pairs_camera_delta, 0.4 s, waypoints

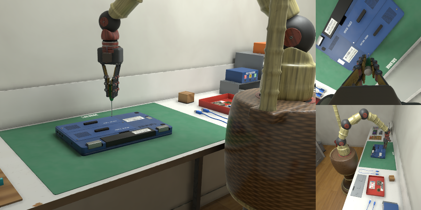R -187 -51 1330, -1 96 27, -98 -7 21, 13. Base. Camera 448, 2 -96 -27

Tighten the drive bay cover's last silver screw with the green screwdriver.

position x=+2 y=+4 z=+1 rotation rx=+0.0 ry=-1.1 rz=-0.3 grip=-12 | base forward=+0 left=+0 turn_left=+0.0
